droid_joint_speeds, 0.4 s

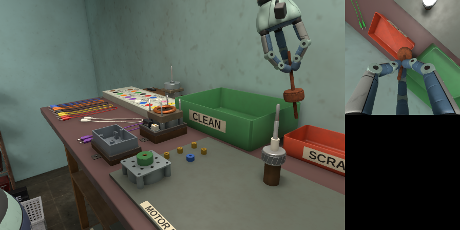R joints 5 38 63 -18 63 -95, 641 -131 220, 13 -30 -95, -9 95 -31, 1, tips 0 -10 146, 8 2 145, -7 3 145. Torso joints 288. Base. Camera 93 -427 300, 55 77 -31, 80 -59 -5

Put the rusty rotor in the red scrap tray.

[0.15, 0.31, -0.22, -0.45, -0.33, -0.28, 0.84, 0.000, 0.000, 0.000, -0.001, 0.004, 0.002, -0.002, -0.002, 0.004, 0.000, 0.000, 0.000, 0.000]
